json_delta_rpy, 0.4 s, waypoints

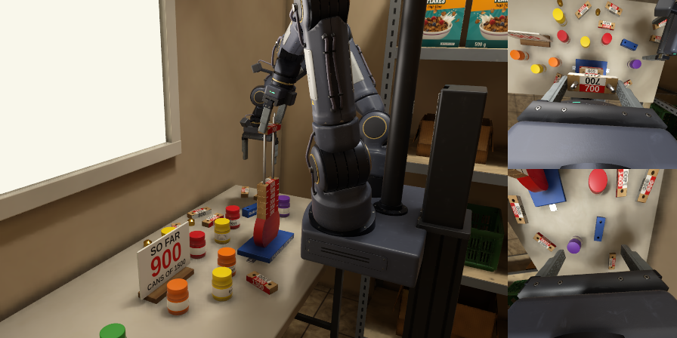R 462 -198 223, 0 0 -100, 100 -6 0, 107. L 328 1 392, 27 0 -96, 0 -100 0, 90. Base. Camera -174 1067 626, 44 -85 -30, -88 -47 1

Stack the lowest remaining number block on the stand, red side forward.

{"right": {"position": {"x": 0.4, "y": -0.2, "z": -0.2}}, "left": {"position": {"x": -1.0, "y": 0.0, "z": -31.1}, "rotation": {"roll": -0.1, "pitch": -13.5, "yaw": -0.4}, "grip": 0.76}, "base": {"forward": 0.0, "left": -0.1, "turn_left": 0.0}}
